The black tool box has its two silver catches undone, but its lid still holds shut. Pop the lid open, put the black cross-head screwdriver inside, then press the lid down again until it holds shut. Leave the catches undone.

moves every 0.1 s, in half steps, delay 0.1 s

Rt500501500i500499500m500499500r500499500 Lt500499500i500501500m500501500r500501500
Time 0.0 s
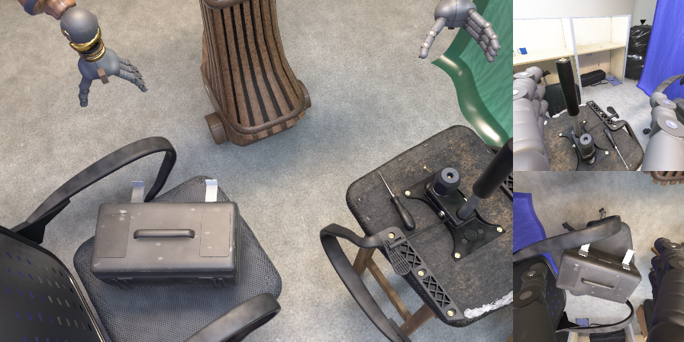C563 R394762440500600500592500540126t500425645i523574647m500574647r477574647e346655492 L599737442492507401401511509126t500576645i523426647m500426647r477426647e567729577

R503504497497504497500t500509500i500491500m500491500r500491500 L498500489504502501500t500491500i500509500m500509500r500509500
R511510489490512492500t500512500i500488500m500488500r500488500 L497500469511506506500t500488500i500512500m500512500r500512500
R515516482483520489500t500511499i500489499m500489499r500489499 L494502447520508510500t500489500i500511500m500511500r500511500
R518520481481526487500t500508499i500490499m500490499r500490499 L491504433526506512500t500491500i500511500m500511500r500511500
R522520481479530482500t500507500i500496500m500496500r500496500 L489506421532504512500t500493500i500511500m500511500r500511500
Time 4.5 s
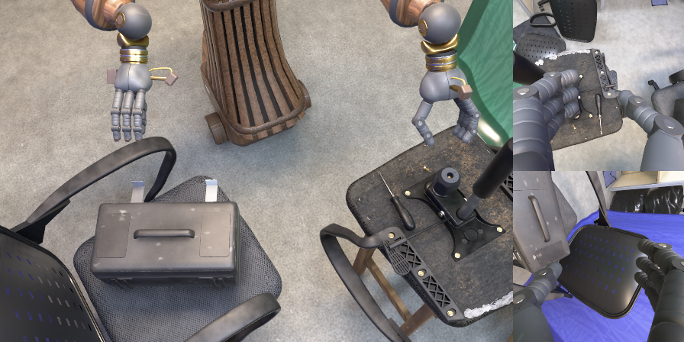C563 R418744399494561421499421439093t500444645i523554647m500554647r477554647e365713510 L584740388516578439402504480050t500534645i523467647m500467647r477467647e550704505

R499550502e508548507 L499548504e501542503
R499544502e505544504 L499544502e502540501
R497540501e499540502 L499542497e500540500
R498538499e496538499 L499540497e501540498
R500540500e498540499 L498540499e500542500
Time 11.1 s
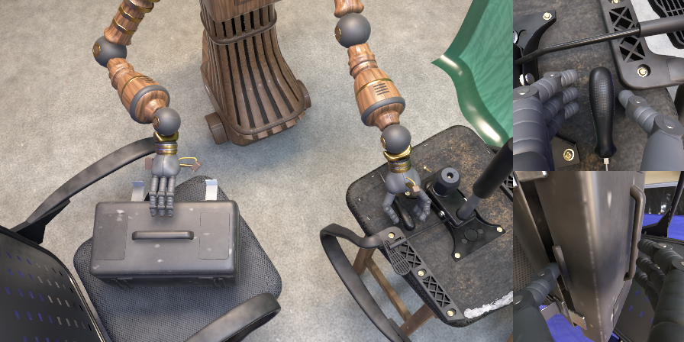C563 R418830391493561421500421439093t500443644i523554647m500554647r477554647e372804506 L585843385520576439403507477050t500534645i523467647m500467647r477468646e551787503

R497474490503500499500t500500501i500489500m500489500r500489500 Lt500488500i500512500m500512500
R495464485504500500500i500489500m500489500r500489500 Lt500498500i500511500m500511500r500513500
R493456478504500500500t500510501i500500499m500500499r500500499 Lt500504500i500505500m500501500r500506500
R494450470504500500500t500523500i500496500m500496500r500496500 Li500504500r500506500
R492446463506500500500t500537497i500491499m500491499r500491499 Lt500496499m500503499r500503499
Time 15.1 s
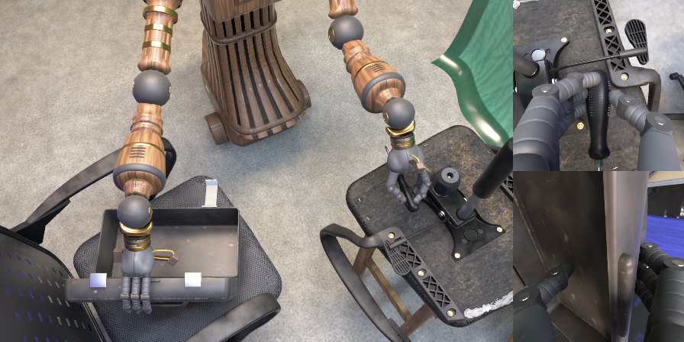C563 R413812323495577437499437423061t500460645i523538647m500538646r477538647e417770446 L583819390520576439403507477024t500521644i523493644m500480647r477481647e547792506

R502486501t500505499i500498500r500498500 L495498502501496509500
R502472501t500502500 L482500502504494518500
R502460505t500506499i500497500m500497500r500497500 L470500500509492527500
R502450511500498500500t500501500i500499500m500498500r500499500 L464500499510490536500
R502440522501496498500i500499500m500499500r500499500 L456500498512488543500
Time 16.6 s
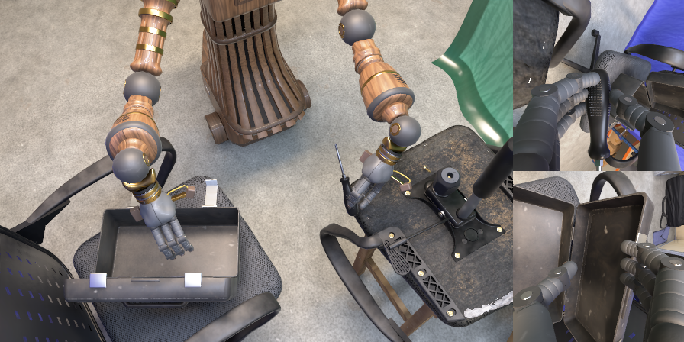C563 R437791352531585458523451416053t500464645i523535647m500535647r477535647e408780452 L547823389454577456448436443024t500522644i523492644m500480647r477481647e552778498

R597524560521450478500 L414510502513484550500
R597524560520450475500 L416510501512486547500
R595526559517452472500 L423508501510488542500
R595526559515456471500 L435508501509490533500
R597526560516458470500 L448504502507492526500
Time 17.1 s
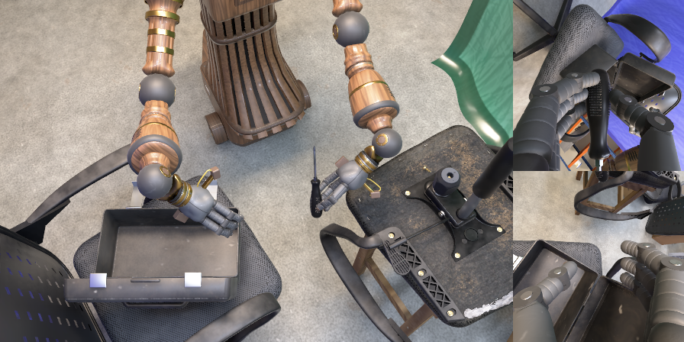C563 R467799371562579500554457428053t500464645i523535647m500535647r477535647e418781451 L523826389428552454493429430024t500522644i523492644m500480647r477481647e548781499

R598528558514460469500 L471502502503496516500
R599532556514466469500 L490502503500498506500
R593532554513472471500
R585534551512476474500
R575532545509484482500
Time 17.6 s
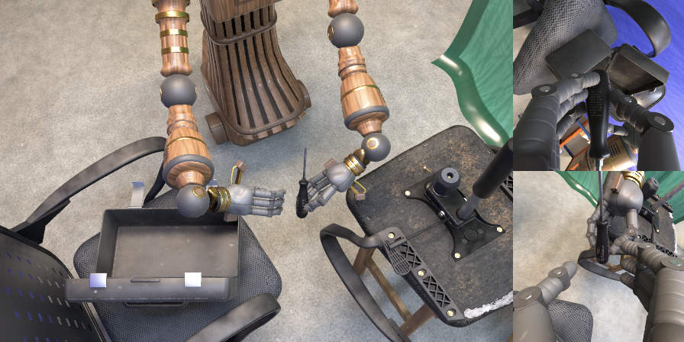C563 R491806386575559530563450441053t500464645i523535647m500535647r477535647e432783452 L516827389424544452505431428024t500522644i523492644m500480647r477481647e545783499

R565530537505490487500
R549524529504494491500 L500498500
R535518520
R523512513
R515508510 Lt500489496r500507497
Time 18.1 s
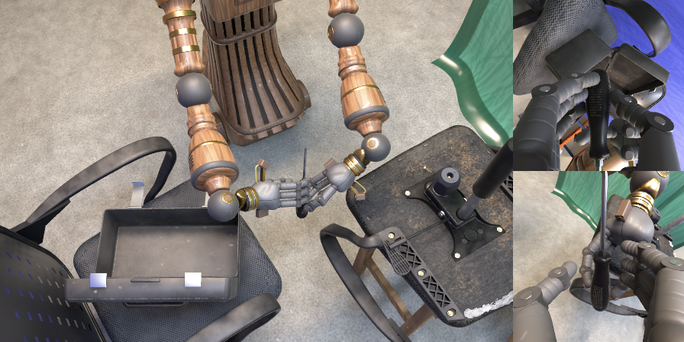C563 R509814397578546543563445445053t500464645i523535647m500535647r477535647e441785455 L516826389424544452505430428024t500522644i523492644m500480647r477481647e545782499

R509504505
hold
R500498500
R496500499 Lt500487496m500516494r500508497
R496500499 L498498499
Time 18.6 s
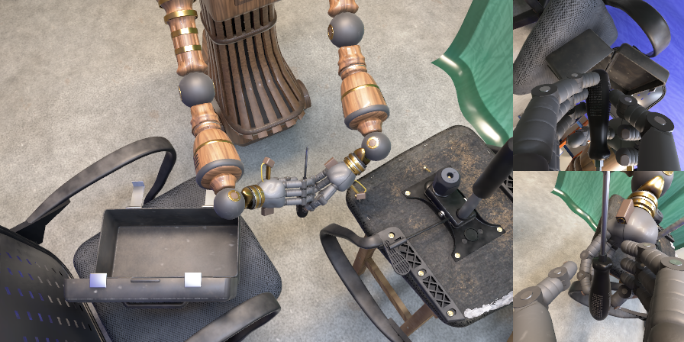C563 R512815398578546543563445445053t500464645i523535647m500535647r477535647e443786456 L516826389424544452505430428024t500522644i523492644m500480647r477481647e546782499

Rt500502500i500497500m500498500r500497500
R500496500t500511500i500489500m500489500r500489500
R499494497499502502500t500512500i500488500m500488500r500488500
Rt500512500i500488500m500488500r500488500
R500498500t500512500i500488500m500488500r500488500
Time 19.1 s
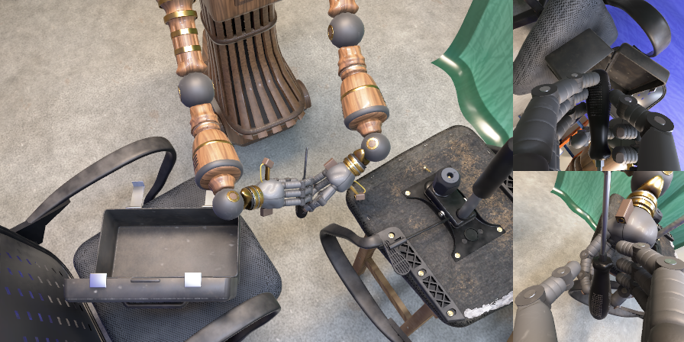C563 R511815398578547542563445445039t500471645i523527647m500527647r477527647e442786456 L516826389424544452505430428023t500522645i523492644m500481647r477481647e545782499

Rt500502500i500499500m500499500r500498500
Rt500509497i500497498m500496498r500497498
Rt500518491i500493496m500491496r500493496
Rt500527486i500486494m500485494r500487494
Rt500519491i500491497m500487496r500490497
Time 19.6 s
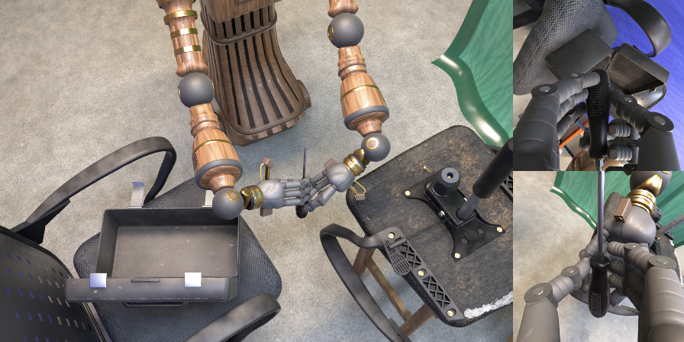C563 R511815397578547542563445445021t500482643i523518645m500521646r477518645e442786456 L516826389424544452505430428023t500522645i523492644m500481647r477481647e545782499

Rt500516492i500494498m500484494r500488496
Rt500519490i500493498m500483494r500486495
hold
Rt500522489i500489497m500479493r500483494 Lt500488496r500507498
hold
Lt500490497m500513496r500506499
Lt500496499m500505498r500503499
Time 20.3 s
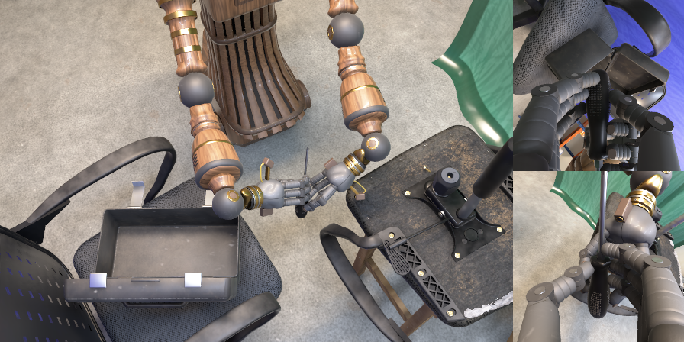C563 R511815397578547542563445445017t500486642i523513644m500520646r477517645e442786456 L516826389424544452505430428023t500522645i523492644m500481647r477481647e545782499

Rt500524488i500490496r500483494 Lt500501500m500499500r500500499
Lt500502500i500498500m500498500r500498499
Lt500503500i500496500m500497500r500497500
Rt500514493i500494499m500490497r500490497 Lt500505500i500495500m500496500r500498499
Rt500485509i500511506m500504503r500511506 Lt500511500i500482502m500490500r500491500
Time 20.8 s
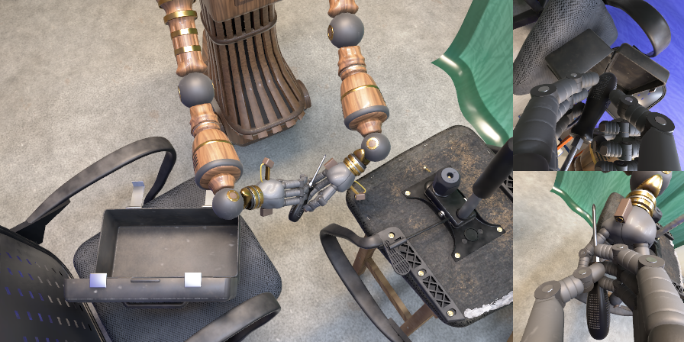C563 R511815397578547542563445445000t500500636i523503641m500510643r477503641e442786456 L516826389424544452505430428027t500523645i523491644m500478647r477478647e545782499

R499498502i500512506 L499498502t500514500i500477502m500487500r500487500
L499498502t500510500i500480502
L502500501
hold
L502500501i500497500
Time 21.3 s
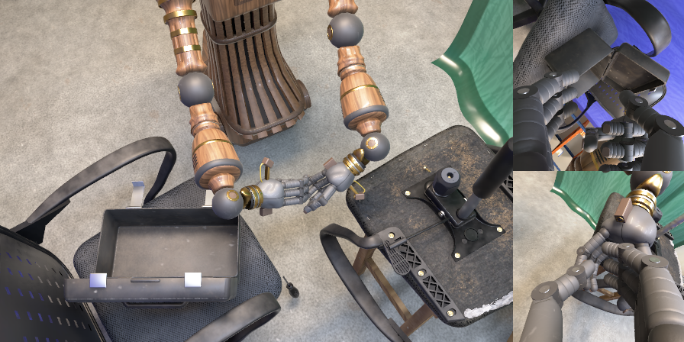C563 R511815397578547542563445445010t500486645i523513646m500514646r477513647e442786456 L515826389424544452505430428053t500536645i523467646m500465647r477465647e545783499

hold
hold
hold
hold
R487496500t500496500i500504500m500504500r500504500 L511498506t500505500i500496500m500496500r500496500
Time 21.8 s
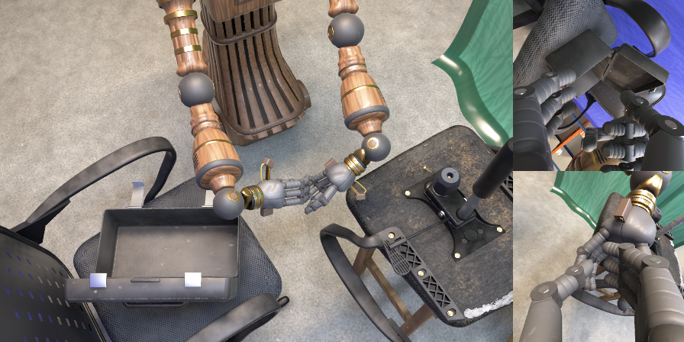C563 R511815397578547542563445445011t500485645i523514646m500514646r477513647e442786456 L516826389424544452505430428054t500537645i523465646m500464647r477465647e545782499

R477494500t500487500i500512500m500512500r500513500 L527496514498500499500t500513500i500488500m500488500r500488500
R470502506496498500500t500479500i500520500m500520500r500520500 L545496528494502493500i500488500m500488500r500488500
R469514520493494502500t500474499i500524500m500524500r500524500 L560496539489502489500
R471528538489490502500t500472500i500528500m500527500r500527500 L569498549485502484500
R477540551486488503500t500477500i500522500m500521500r500522500 L572502559481502476500
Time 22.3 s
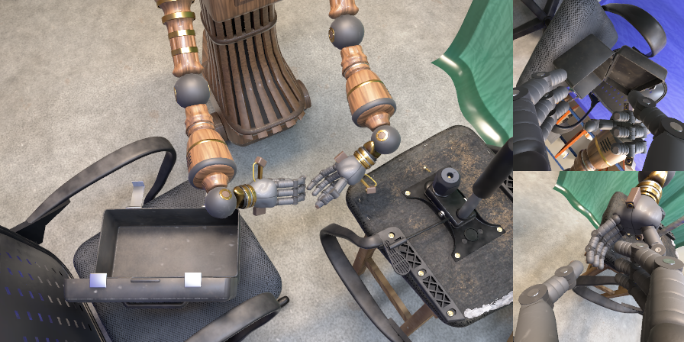C563 R506816399577549542564444448046t500468645i523531647m500532647r477531647e438790457 L525826394426545451501427431076t500547645i523453646m500453647r477453647e547791506

R483550562484486503500 L567506568479502471500
R489556570482484502500 L560508574478502466500
R491554576480484501500 L555508582478500462500
R490552573480486503500 L548508588479498460500
R488548566482488504500m500501500 L542508593479496458500
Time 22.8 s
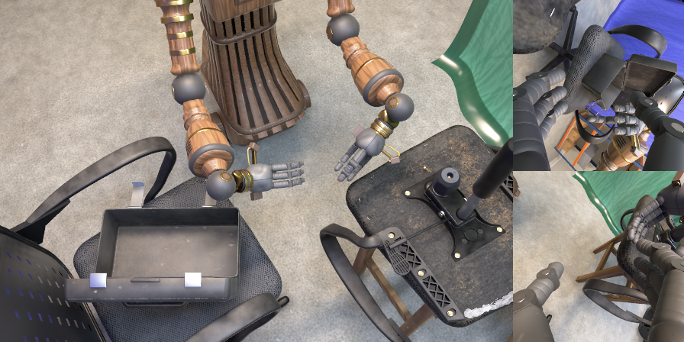C563 R501828414571556543570439464088t500446646i523553647m500552647r477553647e433806472 L542828411438554443481419444079t500549645i523452646m500452647r477452647e547810526

R490538556486492503500 L538506598478492456500
R491526541489494502500 L534502604477490453500
R496512522 L531498612478488451500
L529494611478486451500
L526494608479484454500
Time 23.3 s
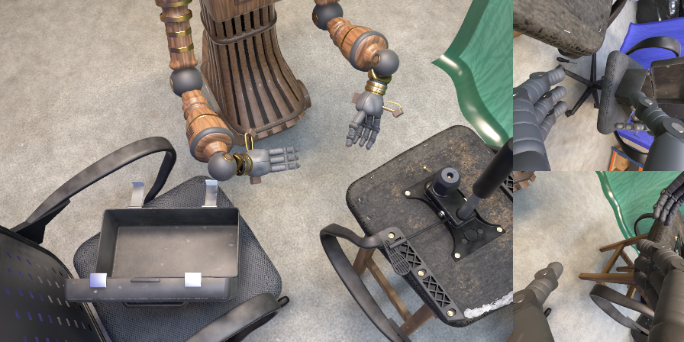C563 R498839429566564540574437479089t500445645i523553647m500553647r477553647e429815485 L554830441471562427447426458079t500549645i523452646m500452647r477452647e538824557

L522492600479484458500
L517492581483488466500
L513494556488492474500
L507498526494496487500
L502500507
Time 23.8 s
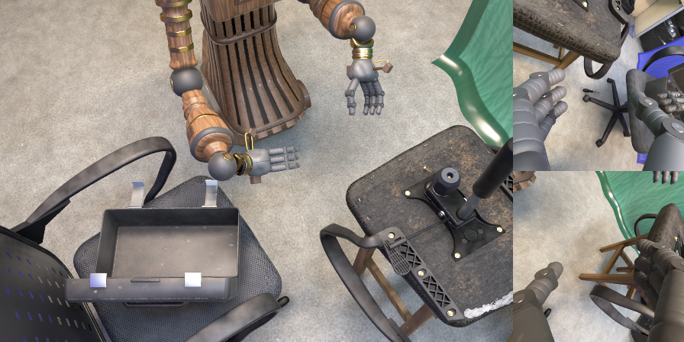C563 R498839429566564540574437479090t500445645i523553647m500553647r477553647e429815484 L560827465501554416428442462079t500549645i523452646m500452647r477452647e524825586

hold
hold
hold
hold
R497500501 L496500499
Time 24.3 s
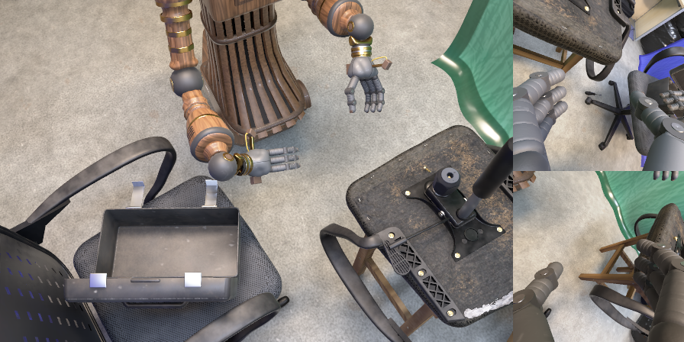C563 R499839429566564540574437479090t500445645i523553647m500553647r477553647e429815484 L560828466502553415427443462079t500549645i523452646m500452647r477452647e523825588

L494500498
hold
R500500500 L500500500
R503500499
L502500501
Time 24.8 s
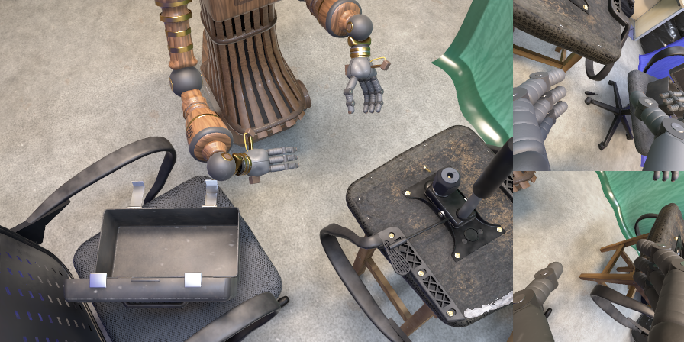C563 R498839429566564540574437479090t500445645i523553647m500553647r477553647e429815485 L559828465502553415427443462079t500549645i523452646m500452647r477452647e522825587

R500494494499506502500t500508500i500493500m500492500r500494500 L509492499499496504500
R504488478497518503500t500512500i500489500m500488500r500489500 L526476495499492515500
R508478460494530504500i500489500m500488500r500489500 L545456489498488527500
R510470446493542506500i500489500m500488500r500489500 L561440484499484538500
R512466438493552508500t500505500i500489500m500495500r500489500 L573430482498480544500
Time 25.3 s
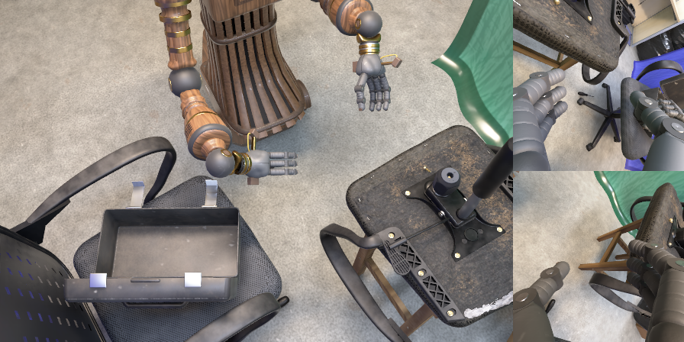C563 R499836424569566530573438471071t500454646i523544647m500543647r477544647e428815485 L565823464501553415436435459079t500549645i523452646m500452647r477452647e534826587

R515464437493556508500t500505500i500495500m500495500r500495500 L575426481498478546500
R519464439493558508500t500506500i500495500m500496500r500495500 L568432483498480544500
R517466442493558508500t500501500i500498500m500498500r500498500 L556446487499482536500
R516468446491560507500t500512498i500491499m500493499r500491499 L540462491500488523500
R514470450491560507500t500505500i500498500m500498500r500498500 L517482496
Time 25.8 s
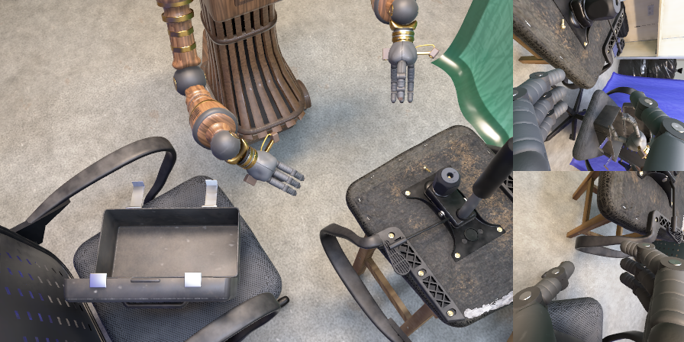C563 R504826405567573486552440439057t500460646i523534647m500535647r477534647e431815486 L584804459496551414477416451079t500549645i523452646m500452647r477452647e575817584

R515474454493558508500t500504499i500498500m500498500r500498500 L503494499499498502500
R514476458494554511500i500503500m500501500r500502500
R511478466493548508500i500502500m500501500
R508482473493540506500
R504488482496528505500r500501500 L499500502
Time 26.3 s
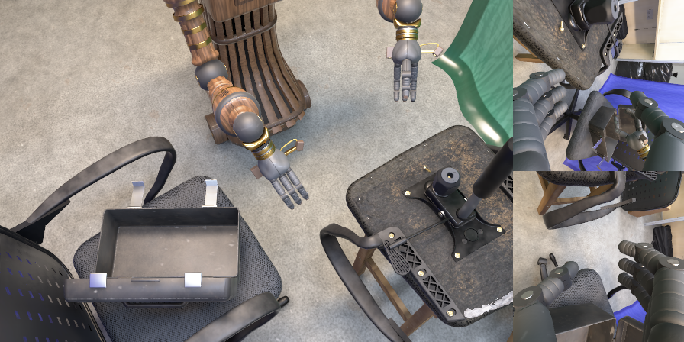C563 R507820392546574452521438424049t500466645i523533647m500533646r477532647e448815490 L585803459496551414479415451079t500549645i523452646m500452647r477452647e578816583

R503494493
hold
hold
hold
hold
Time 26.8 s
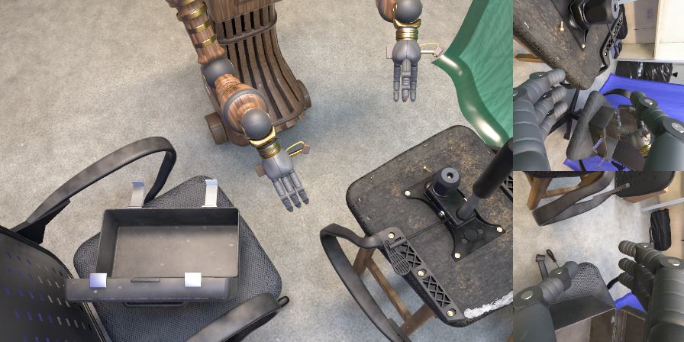C563 R507819390541575447515437423050t500465644i523533647m500533646r477533647e453814492 L585803459496551414479415451079t500549645i523452646m500452647r477452647e578815583

R501498503
R501500503 L500498504
L500500500
hold
hold
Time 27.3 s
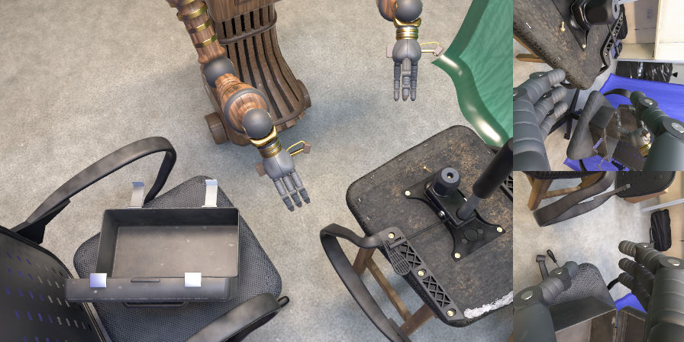C563 R508819391541575447516438423050t500465644i523533647m500533646r477533647e453814492 L585803460496551414479415451079t500549645i523452646m500452647r477452647e579815584

hold
R500500500
R500504500 L501504503
R502510501e504512501 L501510503e505508504
R501518503e504520501 L499518502e504518501
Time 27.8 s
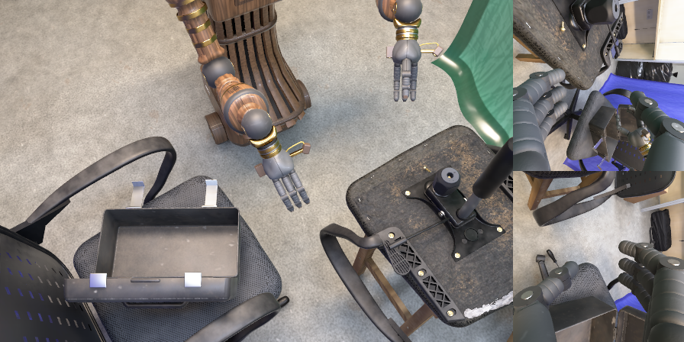C563 R507819391541575447516437424050t500465644i523533647m500533646r477533647e453814492 L585803460496551414479415451079t500549645i523452646m500452647r477452647e579815584

R500524500e502528501 L500524500e502526501
R500528500e502530501 L500528500e502530501
R500534500e502536501 L500536500e502536501
R500540500e501540503 L500542500e499540502
R500546500e499542504 L500546500e497542503
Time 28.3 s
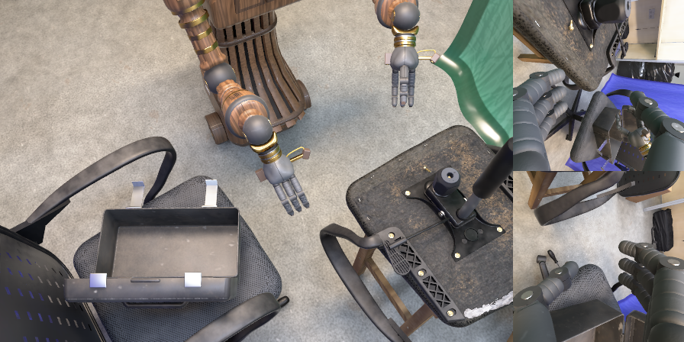C563 R508828391541575447516437424050t500465644i523533647m500533646r477533647e453822492 L586812460496551414479415451079t500549645i523452646m500452647r477452647e579823585

R500548500e499542504 L498546499e497542503
R500544500e501542503 L498544499e497542501
R499542502e501542503 L500542500e499540502
R499540502e502540501 L500540500e501538503
R500538500e500540500 L499538502e502538501
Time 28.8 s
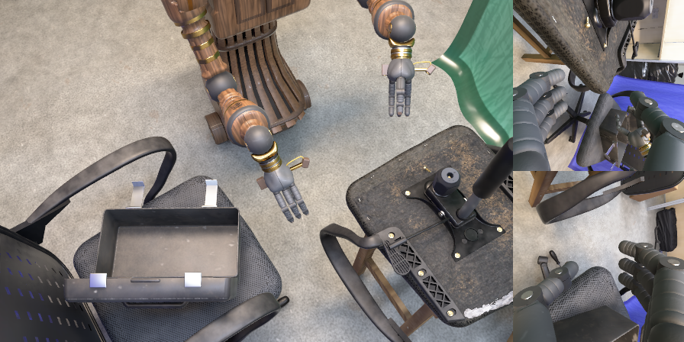C563 R508841391541575447516437424050t500465644i523533647m500533646r477533647e453833493 L586825460496551414479415451079t500549645i523452646m500452647r477452647e578834585

R498540499e500540500 L499538502e502540501
R498538499e502540501 L500538500e502540501
R500538500e502540501 L500540500e502540501
R500538500e502540501 L500538500e503540499
R500540500e502542501 L500540500e500540500
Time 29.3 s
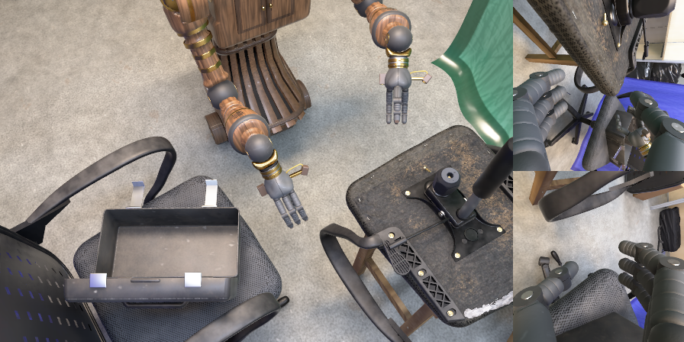C563 R508851391541575447516437424050t500465644i523533647m500533646r477533647e453844493 L586836460496551414479415451079t500549645i523452646m500452647r477452647e578845585

R500540500e502540501 L500538500e500540500
R499538502e502540501 L497538501e502540501
R499536502e502540501 L497536501e502540501
R502542501e504540501 L502542501e501540503
R503542499e504540501 L502542501e503538503
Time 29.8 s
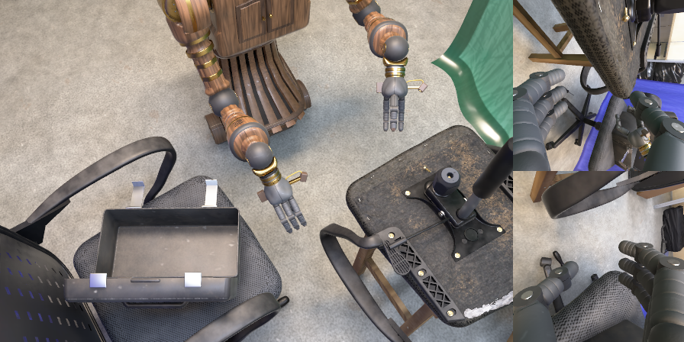C563 R507862391541575447515437424050t500465644i523533647m500533646r477533647e453855493 L585846460496551414479415451079t500549645i523452646m500452647r477452647e578856585

R502540501e504540501 L502540501e504538501
R500538500e502540501 L500538500e502540501
R500538500e502540501 L498538499e502540501
R498538499e500540500 L498538499e500540500
R496538500e500540500 L498538499e499540497
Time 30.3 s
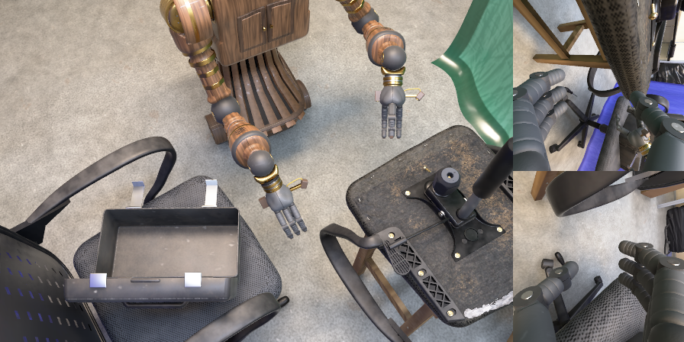C563 R508874391541575447516437424050t500465644i523533647m500533646r477533647e453866493 L585858460496551414479415451079t500549645i523452646m500452647r477452647e578867585

R497538501e500540500 L498538499e501540498
R500540500e502542501 L500540500e500540500
R500540500e502540501 L500540500e502540501
R500538500e502540501 L500538500e502540501
R500538500e502540501 L500540500e502540501
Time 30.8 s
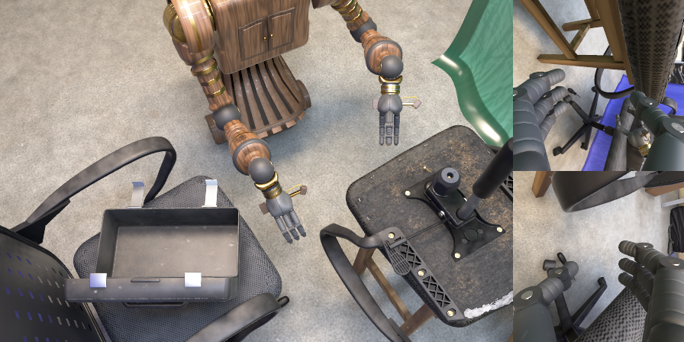C563 R508885391541575447516437424050t500465644i523533647m500533646r477533647e453877493 L585869460496551414479415451079t500549645i523452646m500452647r477452647e578878585

R500540500e502542501 L500542500e499540502
R500540500e502540501 L500540500e502540501
R500538500e502540501 L500538500e502540501
R500538500e502540501 L500538500e502540501
R499540502e501542503 L500540500e499540502
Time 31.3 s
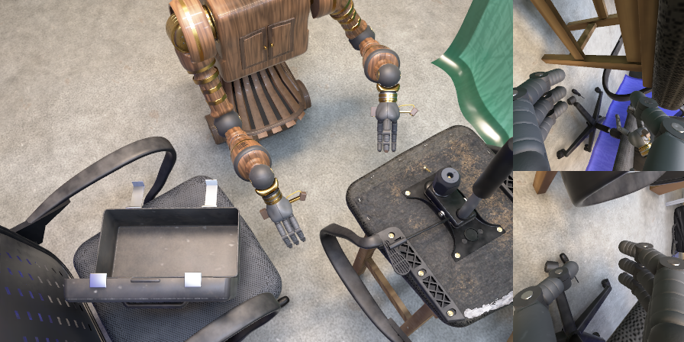C563 R508896391541575447515437424050t500465644i523533647m500533646r477533647e453888492 L585880459496551414479415451079t500549645i523452646m500452647r477452647e578889585

R499540502e501540503 L497538501e500540500
R500538500e502540501 L497538501e502540501
R500538500e503540499 L500540500e502540501
R498538499e500540500 L501540498e501542498
R496540499e498540499 L499538497e499542497
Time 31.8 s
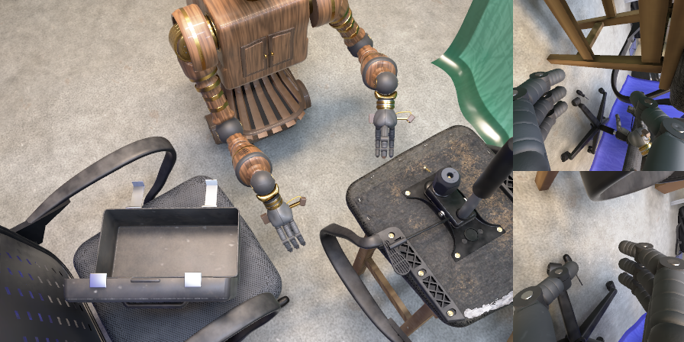C563 R508907391541575447516438424050t500465644i523533647m500533646r477533647e453900493 L586891460496551414479415451079t500549645i523452646m500452647r477452647e578900585

R498542499e500540500 L499540497e499542497
R500538500e502540501 L500538500e502540501
R500532500e503538499 L499532502e506538500
R500524500e505536498 L499524502e509534499
R502518501e504526500 L501518503e508524501
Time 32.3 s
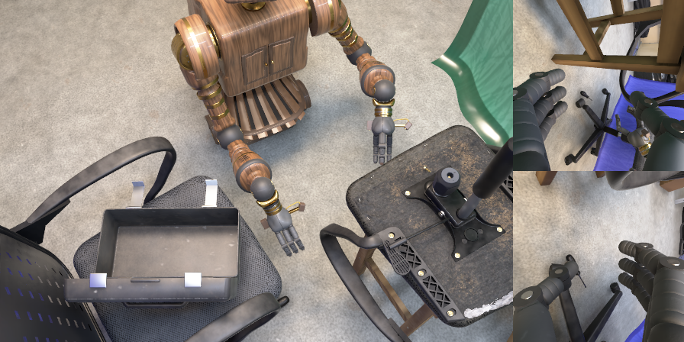C563 R507917391541575447516438423050t500465644i523533647m500533646r477533647e453910492 L585901460496551414479415451079t500549645i523452646m500452647r477452647e578911585

R502512501e504514501 L502512501e504512501
L500506500e499504502
hold
hold
hold
R500504500 L500506500
